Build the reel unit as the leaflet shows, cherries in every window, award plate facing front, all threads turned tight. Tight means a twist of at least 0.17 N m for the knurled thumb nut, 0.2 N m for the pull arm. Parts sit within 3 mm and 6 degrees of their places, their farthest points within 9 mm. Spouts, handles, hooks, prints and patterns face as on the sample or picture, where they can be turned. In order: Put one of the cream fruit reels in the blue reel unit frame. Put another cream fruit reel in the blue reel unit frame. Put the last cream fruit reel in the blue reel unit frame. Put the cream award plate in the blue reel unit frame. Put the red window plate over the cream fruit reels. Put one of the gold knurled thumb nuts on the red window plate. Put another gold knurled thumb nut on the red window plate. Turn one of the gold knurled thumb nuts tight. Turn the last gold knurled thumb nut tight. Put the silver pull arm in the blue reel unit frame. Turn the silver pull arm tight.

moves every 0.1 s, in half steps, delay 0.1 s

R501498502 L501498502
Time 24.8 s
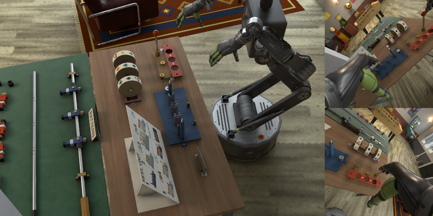C550 R522811647500600500400500499096t515488623i521606624m504606625r487607622l472604602e549776724 L558796561501600500600499502096t515512623i521394624m504394625r487393622l472396602e639790538

R501494502 L501492502
R501482502e500482497 L500480503e500484500
R502464503e499466498 L501464504e500468500
R501450504e500454497 L501450504e500456500
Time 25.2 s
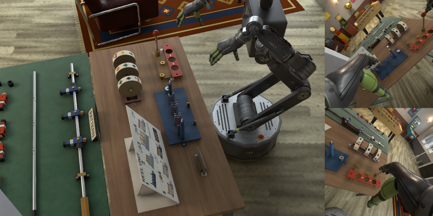C550 R522807647500600500400500499096t515488623i521606624m504606625r487607622l472604602e549772724 L558792561501600500600499502096t515512623i521394624m504394625r487393622l472396602e639785539

R501446504e502452496 L502446503e500452503
R500450503e502454496 L501448502e500454500
R501454502e500456497 L501452502e499458498
R501458502e500458497 L501458502e499462498
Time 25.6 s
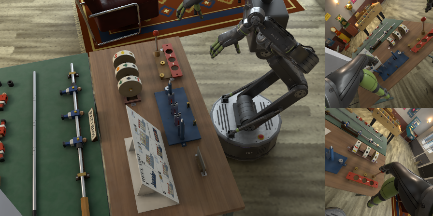C550 R522797647500600500400500499096t515488623i521606624m504606625r487607622l472604602e549762724 L558781561501600500600499502096t515512623i521394624m504394625r487393622l472396602e639775539

R501458502e500460497 L500460503e499462498
R502460503e499460498 L501460504e499464498
R502468503e497464500 L502466503e499470496
R502484503e497476500 L502482503e501486494
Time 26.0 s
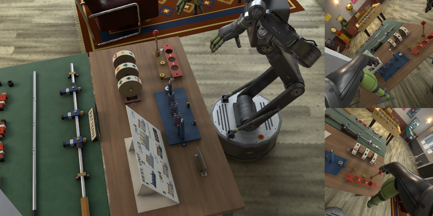C550 R522789647500600500400500499096t515488623i521606624m504606625r487607622l472604602e549754724 L557773561501600500600499502096t515512623i521394624m504394625r487393622l472396602e639767539

L502494503
hold
hold
hold
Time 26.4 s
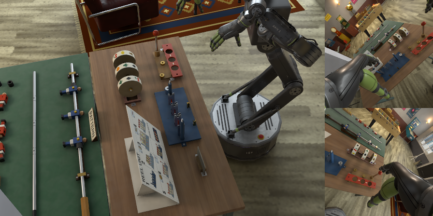C550 R522789647500600500400500499096t515488623i521606624m504606625r487607622l472604602e549753724 L557773561501600500600499502096t515512623i521394624m504394625r487393622l472396602e639767538

hold
B502503505
B507508516
B513515530
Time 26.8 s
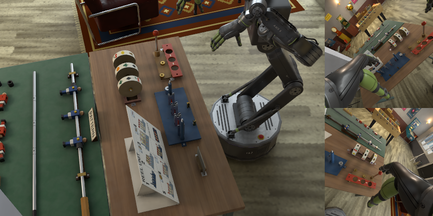C550 R522789646500600500400500498096t515488623i521606624m504606625r487607622l472604602e549753723 L558772560501600500600499503096t515512623i521394624m504394625r487393622l472396602e640766538

B519523542
B523529553
B527534562
B529538569
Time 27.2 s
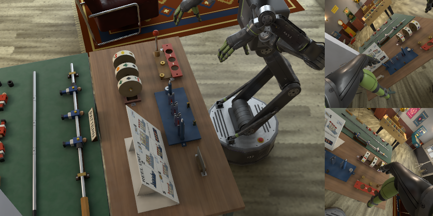C550 R518789621500600500401500484096t515488623i521606624m504606625r487607622l472604602e536753704 L565772541501600500599499516096t515512623i521394624m504394625r487393622l472396602e648767531

B530541574
B531542576
B531541576
B530540573
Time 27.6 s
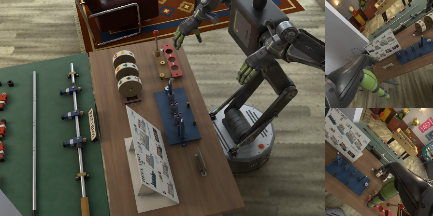C550 R519789573500600501408500460096t515488623i521606624m504606625r487607622l472604602e514753655 L584773507501600501592499540096t515512623i521394624m504394625r487393622l472396602e669767519

B528537568
B525533561
B521527551
B517521540
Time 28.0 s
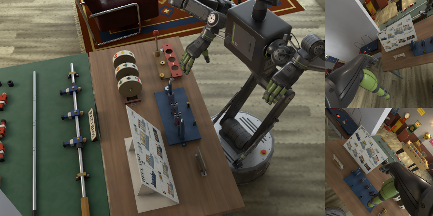C550 R527789540500600501417501444096t515488623i521606624m504606625r487607622l472604602e508753620 L604773487501600501583499556096t515512623i521394624m504394625r487393622l472396602e685767514

B512514527
B506507514
hold
hold
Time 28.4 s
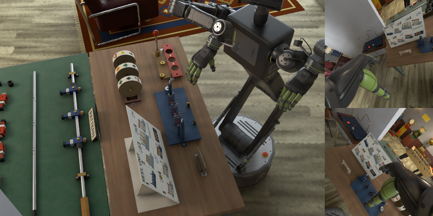C550 R531789531500600501420500440096t515488623i521606624m504606625r487607622l472604602e507753609 L610773482501600501579499561096t515512623i521394624m504394625r487393622l472396602e690766513

hold
hold
hold
hold
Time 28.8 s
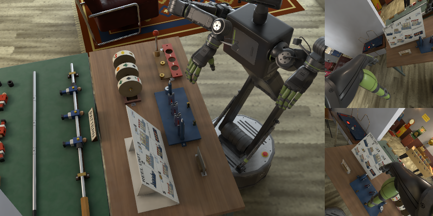C550 R531789532500600500420500440096t515488623i521606624m504606625r487607622l472604602e507753609 L610773483501600501580499561096t515512623i521394624m504394625r487393622l472396602e689767513

hold
hold
hold
R501498504
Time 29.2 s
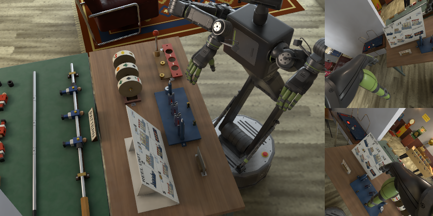C550 R531789531500600500420500440096t515488623i521606624m504606625r487607622l472604602e507753609 L610772483501600501580499561096t515512623i521394624m504394625r487393622l472396602e689766513

Ri501500500r500489501l500498501
Ri502500500m501500500r500458494l502476507
Rm502500500r502436467l506446496 L501498502
Ri502500500m502500500r503449447l507439468
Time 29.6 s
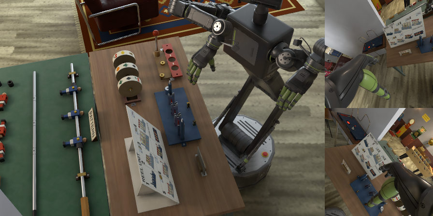C550 R531789531500600500420500440096t515488623i522605624m504606625r487578620l473590608e507753609 L610773483501600501580499561096t515512623i521394624m504394625r487393622l472396602e689766513

Rr502476456l504462454
Rl502488463
Rl500500483
Rr500501495l501500494
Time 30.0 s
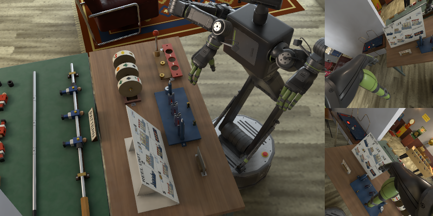C550 R531789531500600500420500440096t515488623i524605624m506606625r490539571l478539563e507753609 L610773483501600501580499561096t515512623i521394624m504394625r487393622l472396602e689767513

Rr500500498
Rr500500498 Li501500500r500511501l500502501
Rr500500499 Li502500500m501500500r500542494l502524507
Lm502500500r502564467l506554496
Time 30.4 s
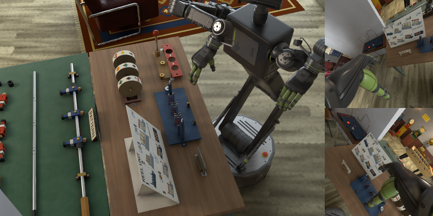C550 R531789531500600500420500440096t515488623i524605624m506606625r490540567l479539559e507753609 L610773483501600501580499561096t515512623i522395624m504394625r487409622l472402605e689767513

Li502500500r503552448l507561468
Lr502524456l504538454
Ll502512463
Lr500500495l500500483
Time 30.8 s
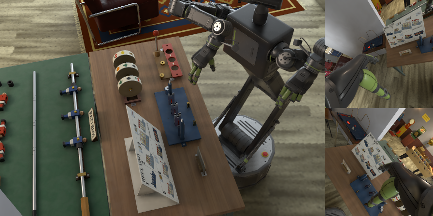C550 R531789531500600500420500440096t515488623i524605624m506606625r490540567l479539559e507753609 L610773483501600501580499561096t515512623i524395624m506394625r490461572l478462570e689767513

Lr500499495l501500494
Lr500499496
R501500504499502496500
R502502506497504490500
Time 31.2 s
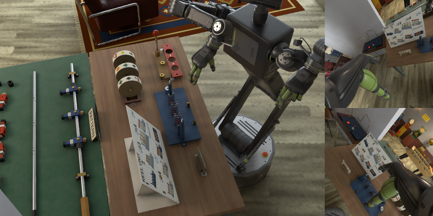C550 R531789531500600500420500440096t515488623i524605624m506606625r490540567l479539559e507753609 L610773483501600501580499561096t515512623i524395624m506394625r490460567l479461560e689767513

R503504508495508484500e493502510
R504508509493512478500e490500517
R507508512493514470500e486502521
R509508516492518463500e481506524
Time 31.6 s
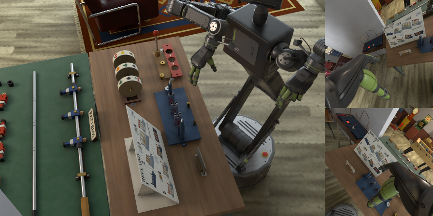C550 R532791532517598495416512446096t515488623i524605624m506606625r490540567l479539559e504754613 L610773483501600501580499561096t515512623i524395624m506394625r490460567l479461559e689766513

R512508516492524456500e479508528
R513506518491528449500e478512534
R514500519491532442500e476514541
R516494521492538436500e474514545
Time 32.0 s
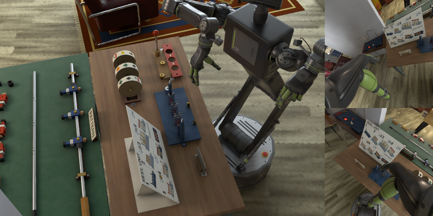C550 R536792535549585482417540462096t515488623i524605624m506606625r490540567l479539559e499756620 L610773482501600501580499561096t515512623i524395624m506394625r490460567l479461559e689767513

R516488521494546429500e475516549
R514480522498550424500e475518554
R510472523502554416500e475524559
R502462523504558409500e477524565
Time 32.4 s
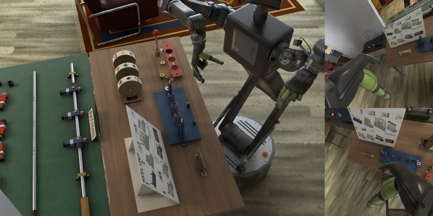C550 R541787538576548456442581488096t515488623i524605624m506606625r490540567l479539559e494760632 L610772483501600501580499561096t515512623i524395624m506394625r490460567l479461559e689767513

R492454523509562403500e479528568
R481446524514564396500e481532572
R466444525520566390500e487534575
R452442526525566384500e492534579
